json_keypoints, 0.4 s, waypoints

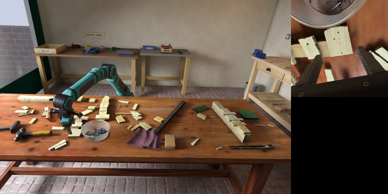R 926 -271 842, -27 -2 -96, 96 9 -27, 73. Base. Camera 1891 183 1543, -90 1 -44, 0 100 4
{"arm": {"points": [957.8, -268.0, 957.4, 881.2, -275.0, 854.3, 970.2, -266.8, 829.3]}, "base": [0.0, 0.0, 0.000]}

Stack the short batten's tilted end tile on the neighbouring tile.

{"arm": {"points": [948.0, -261.2, 930.3, 871.4, -268.1, 827.2, 960.4, -260.0, 802.2]}, "base": [0.0, -0.1, 0.000]}
